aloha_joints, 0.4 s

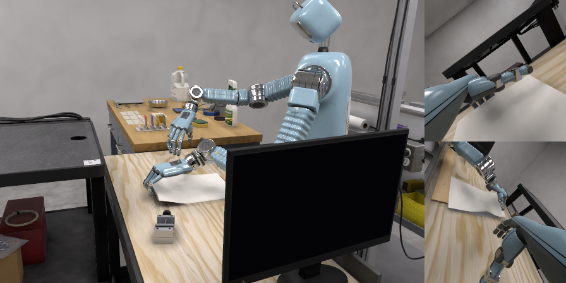R joints 62 24 -41 56 85 -73 -65, 580 16 88, 7 -18 -98, -3 98 -18, 108, tips 16 23 126, 25 155 127, 7 155 127, -11 156 122, -28 156 103. L joints 6 28 -15 104 -26 -72 73, 516 356 13, 20 9 -98, -69 -69 -21, 4, tips 118 -59 67, 22 -79 114, 5 -79 114, -11 -77 110, -34 -114 107. Torso joints 485. Camera -170 1415 562, 39 -88 -27, -91 -41 3
[0.105, 0.495, -0.256, 1.816, -0.446, -1.253, 1.267, 0.03, 0.118, -0.059, 0.067, 0.022, -0.079, 0.114, 0.005, -0.079, 0.114, -0.011, -0.077, 0.110, -0.034, -0.114, 0.107, 1.078, 0.410, -0.716, 0.972, 1.489, -1.273, -1.138, 1.00, 0.016, 0.023, 0.126, 0.025, 0.155, 0.127, 0.007, 0.155, 0.127, -0.011, 0.156, 0.122, -0.028, 0.156, 0.103, 0.485]

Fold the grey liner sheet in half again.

[0.105, 0.495, -0.256, 1.816, -0.446, -1.253, 1.267, 0.05, 0.118, -0.058, 0.067, 0.022, -0.079, 0.113, 0.005, -0.079, 0.114, -0.011, -0.078, 0.109, -0.034, -0.113, 0.106, 1.085, 0.410, -0.685, 0.941, 1.550, -1.345, -1.061, 1.00, 0.016, 0.023, 0.126, 0.025, 0.155, 0.127, 0.007, 0.155, 0.127, -0.011, 0.156, 0.122, -0.028, 0.156, 0.103, 0.484]
